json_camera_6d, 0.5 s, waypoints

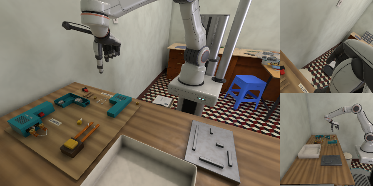R -187 -153 691, -14 73 67, 8 -66 75, 59, tips 21 12 177, 21 121 178, 9 62 105, -14 57 94, -30 55 84. Base. Camera 433, 0 -86 -51
{"arm": {"position": [-0.187, -0.153, 0.691], "rotation": [-0.987, -0.156, -0.029, 0.082, -0.661, 0.746], "gripper": 0.059, "thumb": [0.021, 0.012, 0.177], "index": [0.021, 0.121, 0.178], "middle": [0.009, 0.062, 0.105], "ring": [-0.014, 0.057, 0.094], "little": [-0.030, 0.055, 0.084]}, "base": [0.000, 0.000, 0.000]}

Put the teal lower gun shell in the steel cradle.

{"arm": {"position": [-0.306, -0.091, 0.673], "rotation": [-0.881, 0.309, -0.357, -0.471, -0.509, 0.721], "gripper": 0.059, "thumb": [0.021, 0.011, 0.177], "index": [0.021, 0.122, 0.178], "middle": [0.009, 0.062, 0.106], "ring": [-0.014, 0.058, 0.094], "little": [-0.030, 0.055, 0.084]}, "base": [0.000, 0.000, 0.000]}
